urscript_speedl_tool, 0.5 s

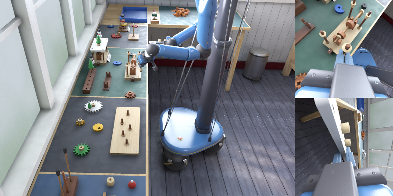R 199 904 2001, -4 40 92, 1 -92 40, 16. L -10 831 1486, -28 77 57, 88 -4 48, 8. Base. Camera 1774, 2 59 80, 100 -3 0

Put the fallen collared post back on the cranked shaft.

speedl(in_tool([0.106, 0.029, 0.000, -0.43, 0.48, -0.13]), a=5) # right
rq_move(255) # right
speedl(in_tool([-0.021, -0.018, 0.050, -0.02, 0.07, 0.10]), a=5) # left
rq_move(254) # left
set_base([0.000, 0.000, 0.000])
